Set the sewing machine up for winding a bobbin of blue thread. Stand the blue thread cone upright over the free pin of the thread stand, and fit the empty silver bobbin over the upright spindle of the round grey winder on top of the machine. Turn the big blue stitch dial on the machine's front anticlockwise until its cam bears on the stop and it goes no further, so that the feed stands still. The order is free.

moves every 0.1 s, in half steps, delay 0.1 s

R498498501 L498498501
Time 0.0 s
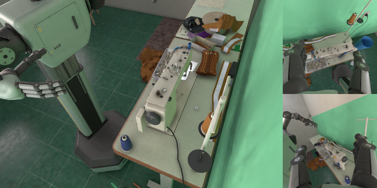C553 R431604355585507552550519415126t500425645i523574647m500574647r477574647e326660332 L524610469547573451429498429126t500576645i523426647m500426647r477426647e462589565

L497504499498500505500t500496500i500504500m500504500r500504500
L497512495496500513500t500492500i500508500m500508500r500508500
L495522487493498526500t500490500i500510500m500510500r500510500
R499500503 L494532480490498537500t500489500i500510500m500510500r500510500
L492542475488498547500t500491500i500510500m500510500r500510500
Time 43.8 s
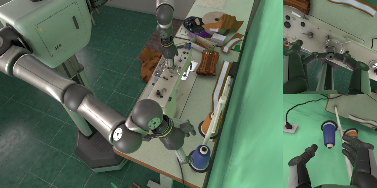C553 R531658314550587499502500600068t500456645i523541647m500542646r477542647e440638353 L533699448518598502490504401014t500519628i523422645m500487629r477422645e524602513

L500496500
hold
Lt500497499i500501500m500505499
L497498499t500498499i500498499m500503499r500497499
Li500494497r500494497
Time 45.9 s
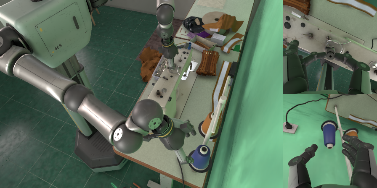C553 R531658314550587499502500600068t500456645i523541647m500542646r477542647e441638353 L533699448518598502490504401021t500521628i523414641m500483631r477415642e524602513

Lt500502501i500487491m500496500r500487491
Lt500500501i500489492r500489492
Lt500499501i500493494r500493494
L496496500r500495496
L496490500
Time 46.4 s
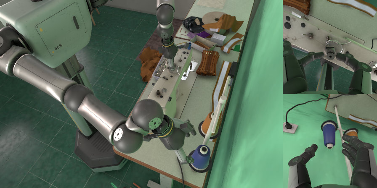C553 R531658314550587499502500600068t500456645i523541647m500542646r477542647e441638353 L534699448518598502491504401028t500524629i523399631m500478630r477400631e524602513

L497482499499500503500i500496497
L495480498501500515500i500497498
L493484499505500527500i500496497
L495490498504500521500i500499499
hold
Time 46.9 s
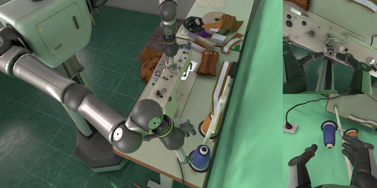C553 R531658314550587499502500600068t500456645i523541647m500542646r477542647e441638353 L533696448505600503490504401028t500524629i523398630m500478630r477398629e523601513

hold
hold
hold
hold
Lt500496500m500503500
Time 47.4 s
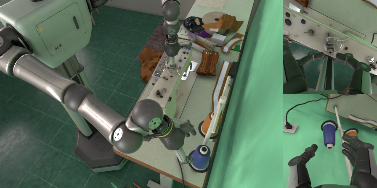C553 R531658314550587499502500600068t500456645i523541647m500542646r477542647e441638353 L533696448504600503490504401028t500524629i523398629m500478630r477398629e523601513

Lt500495500m500505500
L497498499
Lt500496500m500505500
Lt500497500m500504500
Lt500497500
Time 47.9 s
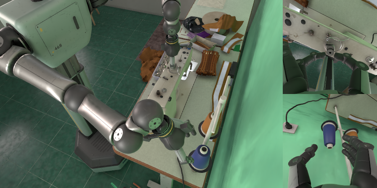C553 R531658314550587499502500600068t500456645i523541647m500542646r477542647e441638353 L533696447504600503490504401017t500519629i523398629m500484630r477398629e523601512

Lt500497500
Lt500499499i500501501m500503499r500501501
Li500500499m500501500r500500499
Li500500499r500500499
Lt500498499i500502501m500503499r500501501
Lt500499500i500499499m500499500r500499499
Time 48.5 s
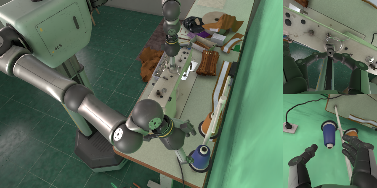C553 R531658314550587499502500600068t500456645i523541647m500542646r477542647e441638353 L533696447504600503490504401011t500516628i523399630m500488630r477398629e523601512

Li500500501
L497500499i500499500m500498501
L497504499e503498492
L496508500e503496492
L496510500
L497512499
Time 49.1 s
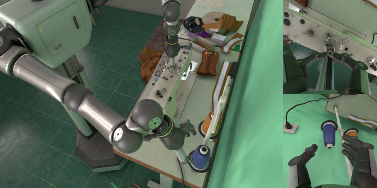C553 R531658314550587499502500600068t500456645i523541647m500542646r477542647e441638353 L533697447504600503490504401012t500516628i523398629m500486630r477398629e524600512

L498516501t500500501
L496522502
L496524502i500500499m500499502
L496522502t500501503
L498516501i500499499m500498503
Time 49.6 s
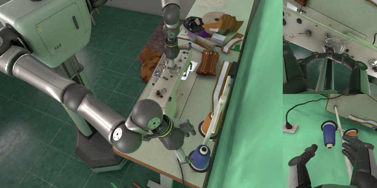C553 R531658314550587499502500600068t500456645i523541647m500542646r477542647e440638353 L533700447504600503490504401010t500514627i523399630m500487629r477398629e524602511

Lt500501502i500498498m500501501
Lt500500501i500499499m500504500r500501502
L497510504t500498500i500503503m500507498r500504504
L497504504i500506505r500506505
L497500504i500507505r500506505
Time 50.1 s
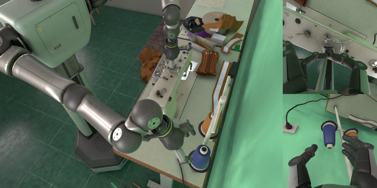C553 R530658314550587499502500600068t500456645i523541647m500542646r477542647e440638353 L533701447504600503490504401005t500513625i523403634m500490627r477399631e524602511

L496498502i500506505m500502500r500506505
Lt500500502m500501501r500506505
Li500503502m500500501r500507505
Lt500504503i500489491m500495503r500492493
Lt500505503i500488490m500494503r500491493
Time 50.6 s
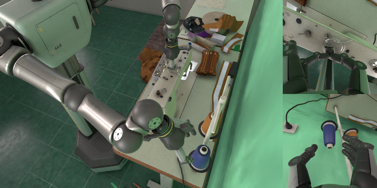C553 R531658314550587499502500600068t500456645i523541647m500542646r477542647e441638353 L533700447504600503490504401004t500512626i523410639m500491628r477408638e524602511

L498494501t500507504m500491503r500490492
L498480501t500512504m500487503
L497464499t500512503
L496448500t500506500m500496500r500499499e495470503
L496446502t500501499m500501499e493460499
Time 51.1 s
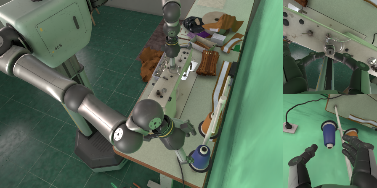C553 R531658314550587499502500600068t500456645i523541647m500542646r477542647e441638353 L533695447504600503490503401027t500523630i523398629m500478632r477399631e523599513

L496454502t500498499r500498498e495470498
L498472501
L497488499
hold
hold
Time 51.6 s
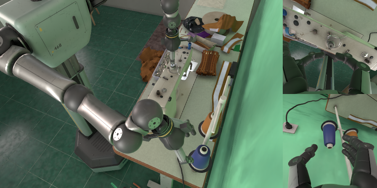C553 R531658314550587499502500600068t500456645i523541647m500542646r477542647e440638353 L533687447504600503490503401025t500522629i523397629m500480631r477399631e522595513

hold
L485490506t500504500m500496500
L473480514t500508500m500493500e492484506
L459472521t500511501m500490500e487476518
L448464525t500512503m500489503
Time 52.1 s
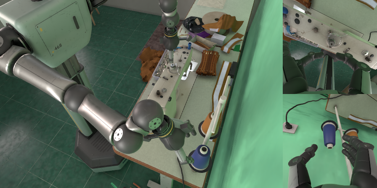C553 R531658314550587499502500600068t500456645i523541647m500542646r477542647e441638353 L529685449504600503490503401033t500526629i523397629m500475631r477399631e520592516

L442462528t500511507m500488508e484486526
L449466527500498500500e482480523
L459474521e486482512
L472482512
L485490506
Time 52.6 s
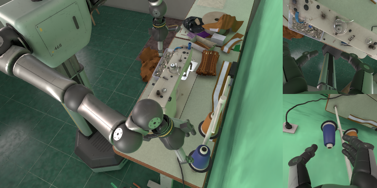C553 R531658314550587499502500600068t500456645i523541647m500542646r477542647e440638353 L517677455504600503490503401059t500538636i523397629m500462639r477399631e516589523

hold
hold
Lt500501500
hold
hold
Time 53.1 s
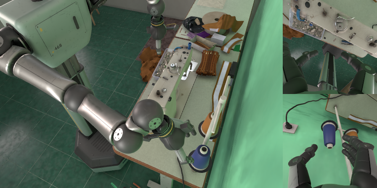C553 R531658314550587499502500600068t500456645i523541647m500542646r477542647e441638353 L516676456503600503490503401060t500539637i523397629m500462639r477399631e516589523

hold
hold
hold
hold
hold
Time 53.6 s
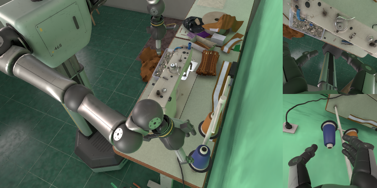C553 R531658314550587499502500600068t500456645i523541647m500542646r477542647e440638353 L516676456503600503490503401060t500540637i523397629m500462639r477399631e516589523

hold
hold
hold
hold
hold
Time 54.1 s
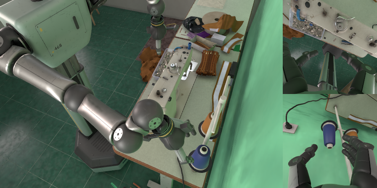C553 R531658314550587499502500600068t500456645i523541647m500542646r477542647e440638353 L516676456503600503490503401060t500540637i523397629m500462639r477399631e516589523

done
